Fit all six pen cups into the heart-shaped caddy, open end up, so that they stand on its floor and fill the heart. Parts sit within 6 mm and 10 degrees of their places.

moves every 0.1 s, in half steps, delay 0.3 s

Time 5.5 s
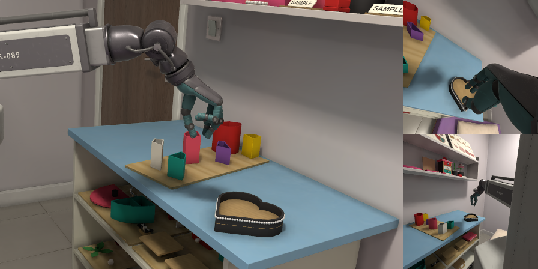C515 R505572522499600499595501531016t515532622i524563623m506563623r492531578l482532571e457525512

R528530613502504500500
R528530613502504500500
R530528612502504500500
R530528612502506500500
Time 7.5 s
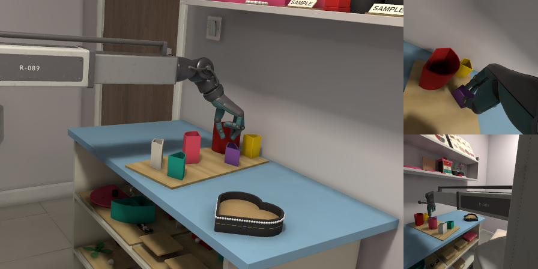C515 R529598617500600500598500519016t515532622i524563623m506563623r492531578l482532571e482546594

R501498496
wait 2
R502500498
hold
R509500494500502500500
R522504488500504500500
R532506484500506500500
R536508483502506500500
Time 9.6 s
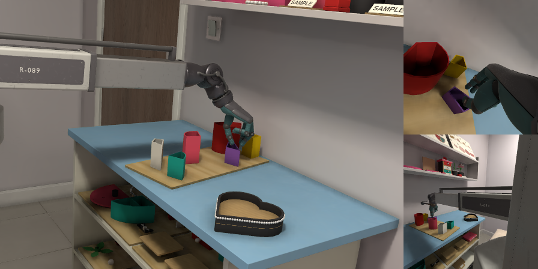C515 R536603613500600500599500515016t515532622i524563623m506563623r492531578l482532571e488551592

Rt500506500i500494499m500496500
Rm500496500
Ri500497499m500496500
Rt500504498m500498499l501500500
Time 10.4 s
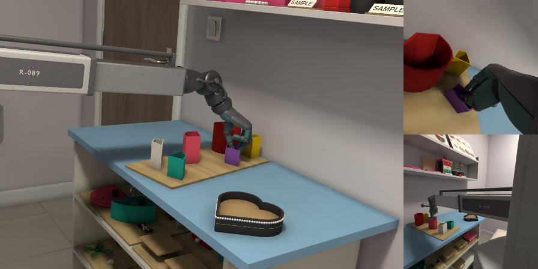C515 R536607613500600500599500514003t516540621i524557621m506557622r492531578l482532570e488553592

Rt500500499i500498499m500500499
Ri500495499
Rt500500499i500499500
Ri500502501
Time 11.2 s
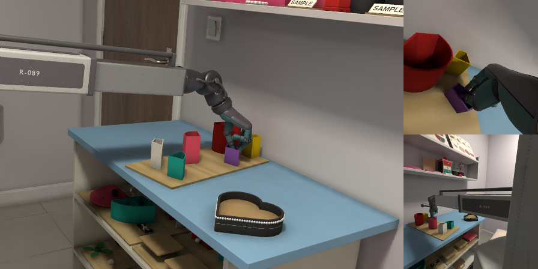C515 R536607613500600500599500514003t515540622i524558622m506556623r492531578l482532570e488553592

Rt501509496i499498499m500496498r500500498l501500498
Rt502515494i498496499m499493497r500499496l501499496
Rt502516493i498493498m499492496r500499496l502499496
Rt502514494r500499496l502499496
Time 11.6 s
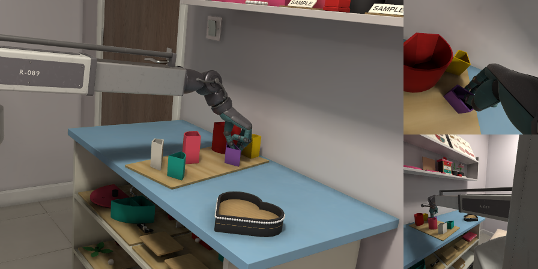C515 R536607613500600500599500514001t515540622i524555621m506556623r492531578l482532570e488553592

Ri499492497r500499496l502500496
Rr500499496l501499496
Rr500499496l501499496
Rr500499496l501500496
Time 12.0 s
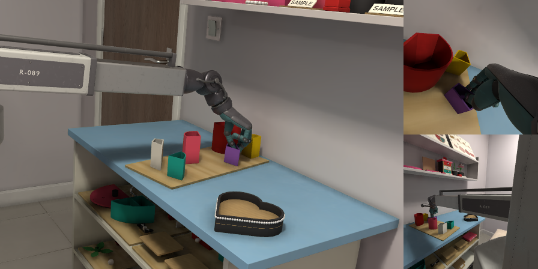C515 R536607613500600500599500514000t515542621i523555621m506555622r492530573l483531565e488553592

R500496500r500499496
R500492500r500499496
R502484498r500500496l500500498
R502474498
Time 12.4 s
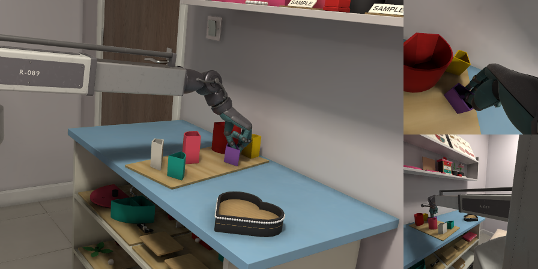C515 R536607613500600500599500514000t515542621i524555621m506555622r492529569l484530560e488553593

R500470490500496500500
R497470474500490500500
R498472454500482500500r499501498l500501500
R497474438502476500500
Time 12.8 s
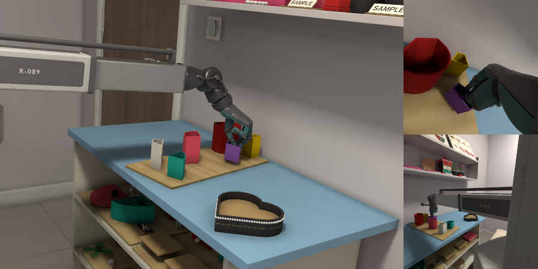C515 R536603613500600500599500514000t515542621i524555621m506555622r492528565l483530557e488549592

R496478423502470500500
R496482409502462500500
R494486399502456500500
R495486391502454500500
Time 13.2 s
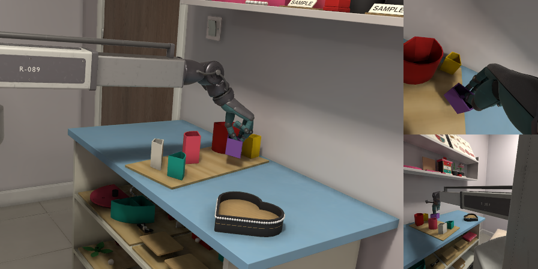C515 R535597603500600500596500528000t515542621i524555621m506555622r492529564l483531556e488545577

R494488385502450500500
R493490379502446500500
R494492377500444500500
R494494377500444500500
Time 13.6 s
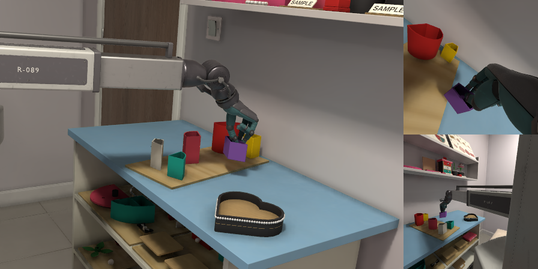C515 R534594582500600502582499557000t515542621i524555621m506555622r492529564l483531556e490543550

R494498377502444500500
R492500377502444500500
R493500379502444500500
R493502381500446500500
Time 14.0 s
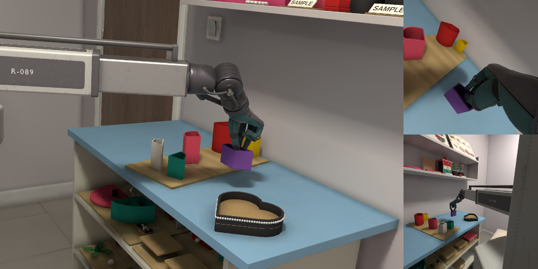C515 R532592556500600503553497585000t515542621i524555621m506555622r492529564l483531556e497542523

R496506385500450500500
R495510393500452500500t501513495r500500498
R495514401500456500500
R496516411498462500500
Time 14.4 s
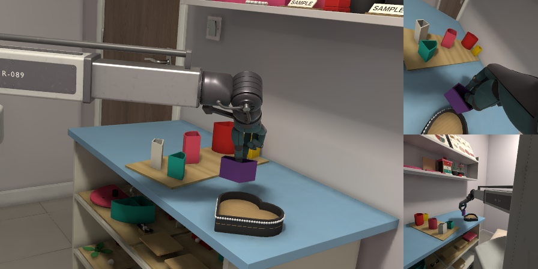C515 R530592531500600505516495599000t515542621i524555621m506555622r492529564l483531556e506543499

R497516425498468500500
R498516441498476500500
R499512462498484500500
R501508482
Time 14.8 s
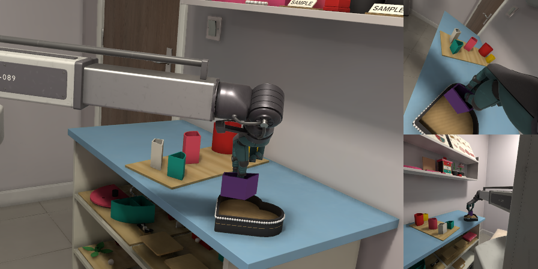C515 R529595511500600506486494599000t515542621i524555621m506555622r492529564l483531556e513545484

hold
R500500500
hold
hold
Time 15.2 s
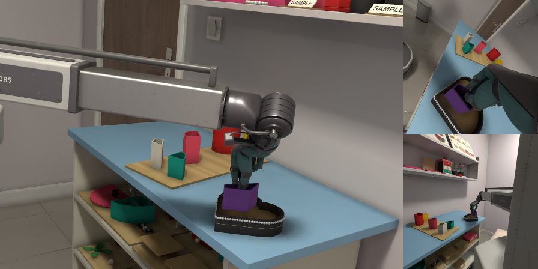C515 R529597505500600506476494597000t515542621i524555621m506555622r492529564l483531556e515547480

hold
R500500500
hold
R500500500
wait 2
R500502500498502500500
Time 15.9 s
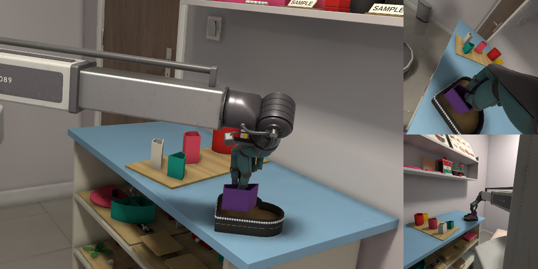C515 R528597505500600506476494597000t515542621i524555621m506555622r492529564l483531556e515546480

R500506498494504499500
R500510498493504497500
R500510498
R502510498
R502510498
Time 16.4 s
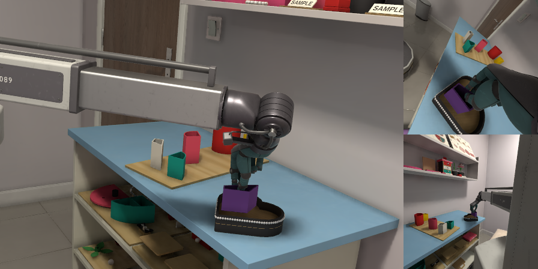C515 R528598505501600502479498598000t515542621i524555621m506555622r492529564l483531556e513547482

R500510498
R497508496
R497508496
R497510496
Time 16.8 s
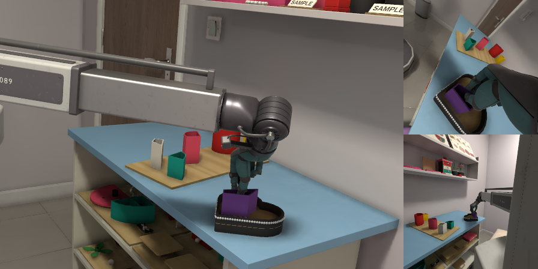C515 R528600505501600502479498598000t515542621i524555621m506555622r492529564l483531556e513548482

R497510494
R497508494
R497508496
R498510498
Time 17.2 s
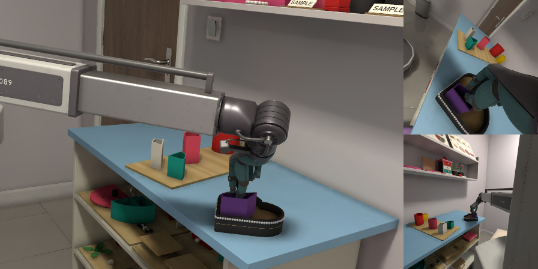C515 R528602504501600502479498598000t515542621i524555621m506555622r492529564l483531556e513550481

R500510498
R500508498
R500500498
hold
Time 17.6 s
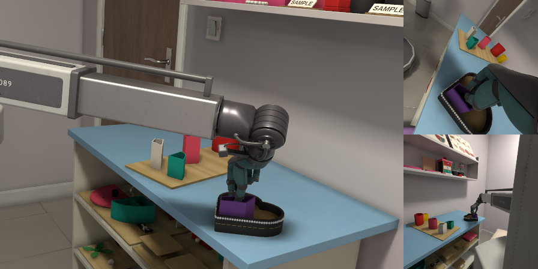C515 R527604504501600502479498598000t514542621i524555621m506555622r492529564l483531556e512552481

hold
hold
hold
hold
Rt501509496i499495499m500495498r500500499
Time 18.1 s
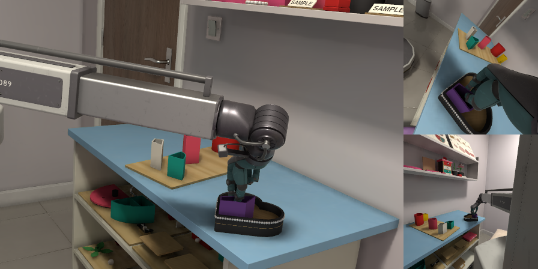C515 R527604504501600502479498598000t514542621i524555621m506555622r492529564l483531556e512551480

Rt500503499i500499500m500499500
Rt500499500i500501500m500501500r499500500
Ri500501500r499500500
Rt500499499i500503500m500501499r500500499
Rt500499500i501504501r500500499
Rt500496500i500503500m500504500r500500501l500500501
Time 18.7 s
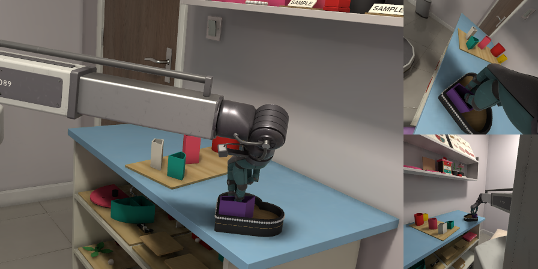C515 R527604504501600502479498598001t514540622i524556622m506557623r492529564l483531556e512551480

Ri500501499m500503500
Rt500495500i500501499m500503500r500500503l500499504
Ri500503501r500501505l500500505
R500498500t501497501m500502501r500501506l500500508
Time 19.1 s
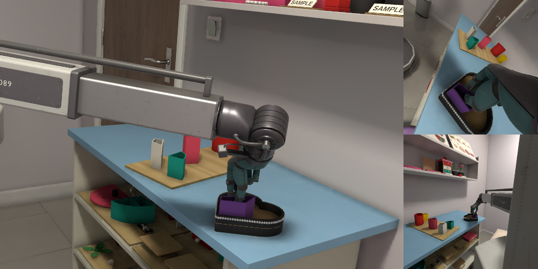C515 R527604504501600502479498598008t514537621i524559622m506560622r492529565l483531557e512552480

R500488500r500502505
R500478498r500501503l500501504
R500464498r500501503l500502504
R500454502500502500500t500499500m500501500r499501504l500501502
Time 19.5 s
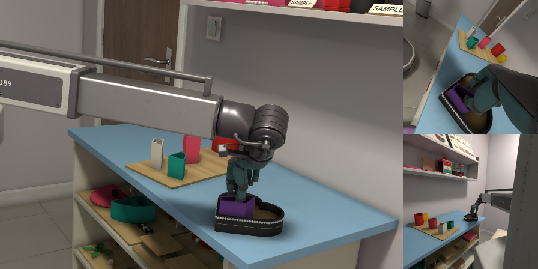C515 R527603504501600502479498598014t515533622i524562623m506562623r492530572l482531564e512551481

R495456517500514502500l500501502
R486466535500528502500l500500502
R475474555500542500500r500500501
R468480571500552500500i500501500l500500503
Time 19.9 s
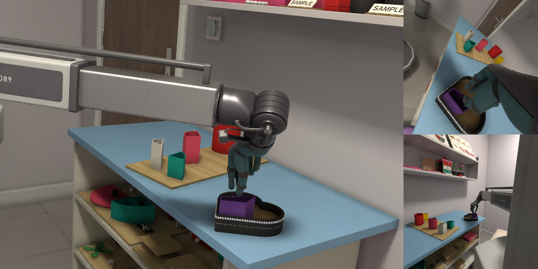C515 R526595505501600502483498598015t515532622i524562623m506563623r491531577l482532567e511544482

R463490586502562502500l500500502
R461496598502568502500
R456502605500572502500
R453508610500574502500
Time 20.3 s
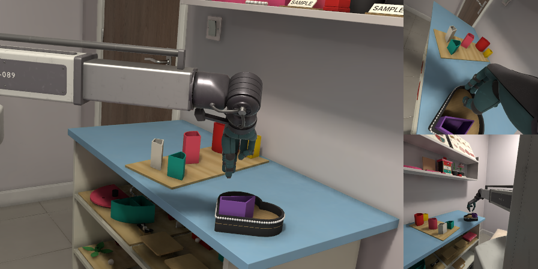C515 R520590520500600501520499598016t515532622i524563623m506563623r491531578l482532570e494540494

R453512610500574500500
R453514610500574500500
R454518608500574500500
R457520601500572500500
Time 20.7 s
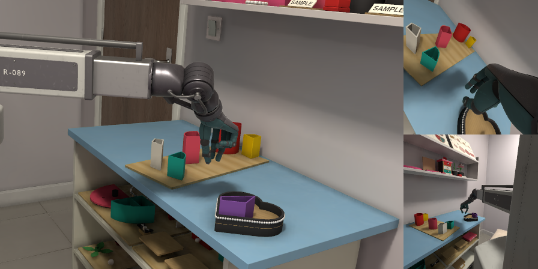C515 R511592542500600501567500574016t515532622i524563623m506563623r491531578l482532570e471541517

R462518592500566500500
R466518581502560500500
R473518564502550500500
R479514544500538500500
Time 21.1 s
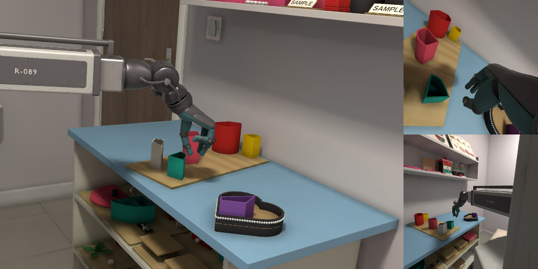C515 R501595564500600500595500531016t515532622i524563623m506563623r491531578l482532570e453544543

R492506522500520500500
R499502504
hold
hold
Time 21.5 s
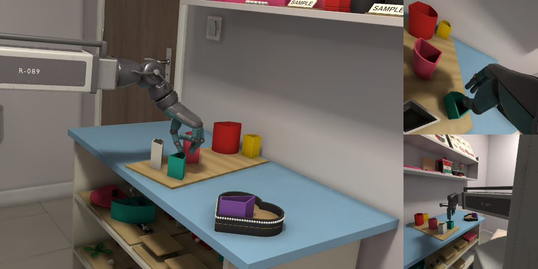C515 R497598575501600500600499504016t515532622i524563623m506563623r491531578l482532570e447546558

hold
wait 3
R504506497500502502500
R504516497500504502500
R502524498
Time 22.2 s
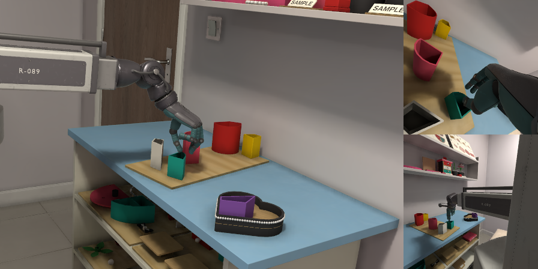C515 R497598574501600500600499504016t515532622i524563623m506563623r491531578l482532570e447546558

R500526498
R502522498
R502514498t500502500m500498500
R502508498t500506500i500497500m500495500
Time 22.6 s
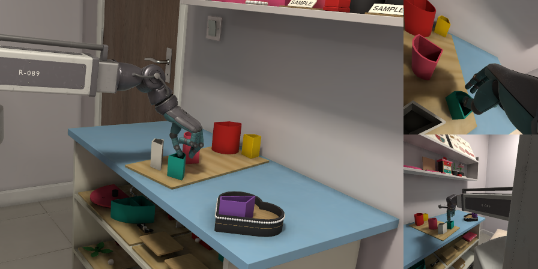C515 R497603574500600500600500502016t515532622i524563623m506563623r491531578l482532570e448550558

Rm500495500
Ri500497500m500495500
Ri500497500
Rt500502499i499499500m500499499
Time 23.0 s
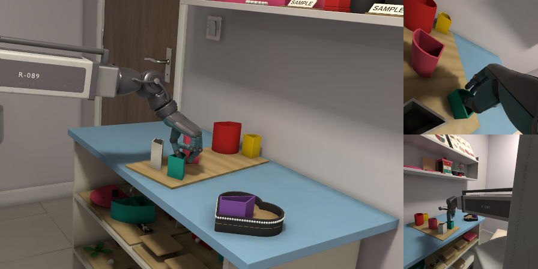C515 R497605574500600500600500502009t515537622i524561623m506559623r491531578l482532570e448551558

Rt501508497i499497499m500496498r500499498l501500499
Rt500502500i500497499m500497500r500499500l500500501
Rt500502501m500497501
Rt500502499i500502501m500501500
